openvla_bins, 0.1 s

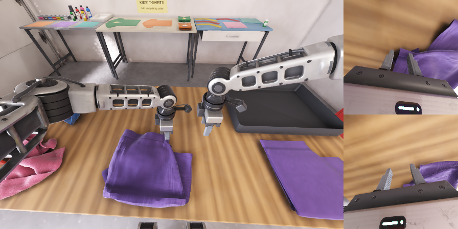R 133 49 505, 0 67 75, -3 75 -67, 49. L -20 82 573, 0 67 74, 3 74 -67, 36. Base. Head 0 48. Camera 520, 0 -67 -74

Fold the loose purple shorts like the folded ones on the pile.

128 128 128 128 128 128 114 128 129 130 128 128 128 84 128 128 128 128 128
